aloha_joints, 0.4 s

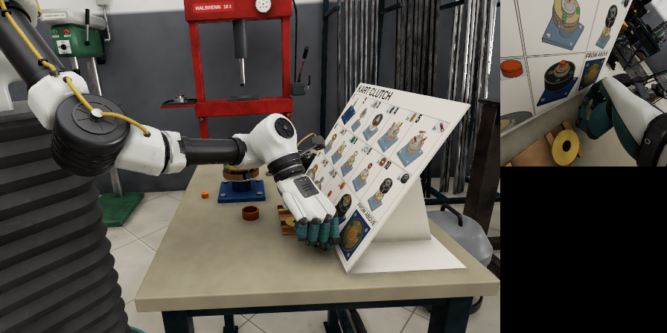R joints 0 43 75 7 -84 101, 304 -639 849, 0 0 -100, -28 -96 0, 2, tips 18 34 106, 18 58 108, 7 43 67, -9 40 60, -21 39 54. Torso joints 443. Base. Camera -140 -889 1185, 70 64 -32, 66 -75 -5
[-0.008, 0.748, 1.301, 0.118, -1.469, 1.771, 0.02, 0.018, 0.034, 0.106, 0.018, 0.058, 0.108, 0.007, 0.043, 0.067, -0.009, 0.040, 0.060, -0.021, 0.039, 0.054, 0.443, 0.000, 0.000, 0.000]

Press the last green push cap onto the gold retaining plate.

[-0.108, 0.854, 1.520, 0.220, -1.553, 1.793, 0.00, 0.020, 0.050, 0.097, 0.022, 0.042, 0.098, 0.007, 0.043, 0.064, -0.009, 0.041, 0.057, -0.021, 0.040, 0.052, 0.443, 0.000, 0.000, 0.000]
